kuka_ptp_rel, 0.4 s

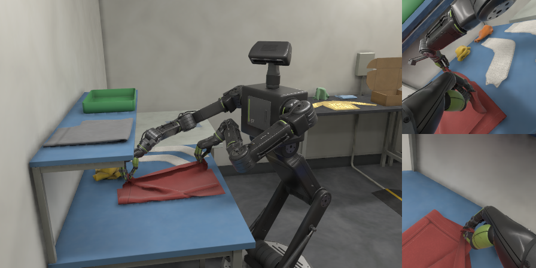R joints 57 34 -58 75 31 -52 62, 680 -211 883, 23 22 -95, 95 -26 17, 0, tips 17 42 122, 23 55 127, 9 54 127, -12 47 121, -27 49 109. L joints 59 -8 -94 113 14 -97 81, 300 -187 896, 16 -9 -98, -86 48 -18, 0, tips 14 -59 116, 25 -61 126, 4 -55 123, -12 -52 122, -27 -54 109. Torso joints 422. Base. Camera 1129 1224 1574, -48 -82 -31, -86 51 -1

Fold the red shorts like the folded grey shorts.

R: PTP_REL {A1 -1.04, A2 0.82, A3 0.44, A4 -3.36, A5 6.35, A6 5.21, A7 -4.64}
L: PTP_REL {A1 -6.42, A2 -1.00, A3 -0.07, A4 -3.92, A5 -5.73, A6 1.83, A7 -3.39}
